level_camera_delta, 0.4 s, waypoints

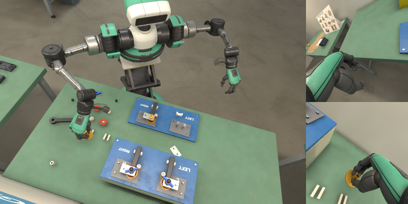R -259 851 322, 0 100 -1, -36 -1 -93, 4, tips 16 35 124, 24 54 125, 6 54 126, -10 42 56, -22 42 51. L 511 839 637, -1 100 -1, -41 1 91, 36, tips 15 -21 125, 24 -72 125, 6 -72 125, -10 -40 66, -21 -39 59. Base. Camera 990, 7 85 52, 100 -8 0

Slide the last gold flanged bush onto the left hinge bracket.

R640490532501472500496t499509497i499496499m500496498r500500500l501499500 L500500500500500500499t500500500i500500500m500500500r500500499l500500500 B500500500
